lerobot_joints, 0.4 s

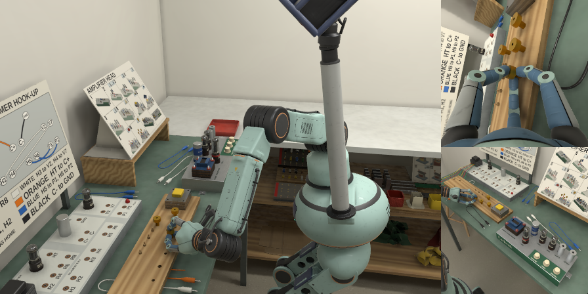R joints -69 57 80 -73 86 -37, 365 431 897, 78 -50 -37, -31 20 -93, 12, tips 0 -18 147, 11 5 146, -12 5 145. Torso joints 241. Base. Camera -87 1375 1668, 27 -86 -42, -96 -29 -1
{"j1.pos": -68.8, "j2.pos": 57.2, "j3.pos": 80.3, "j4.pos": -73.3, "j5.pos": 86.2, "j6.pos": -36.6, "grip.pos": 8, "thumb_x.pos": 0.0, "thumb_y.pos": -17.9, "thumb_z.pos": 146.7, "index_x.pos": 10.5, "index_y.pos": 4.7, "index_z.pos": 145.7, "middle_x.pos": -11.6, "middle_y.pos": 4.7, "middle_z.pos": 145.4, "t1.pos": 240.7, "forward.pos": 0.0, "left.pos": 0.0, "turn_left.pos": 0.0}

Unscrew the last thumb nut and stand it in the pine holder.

{"j1.pos": -68.8, "j2.pos": 57.3, "j3.pos": 80.3, "j4.pos": -73.2, "j5.pos": 86.0, "j6.pos": -36.6, "grip.pos": 17, "thumb_x.pos": 0.0, "thumb_y.pos": -25.1, "thumb_z.pos": 146.5, "index_x.pos": 18.3, "index_y.pos": 9.4, "index_z.pos": 146.0, "middle_x.pos": -18.9, "middle_y.pos": 9.1, "middle_z.pos": 146.0, "t1.pos": 240.6, "forward.pos": -0.1, "left.pos": -0.1, "turn_left.pos": 0.0}
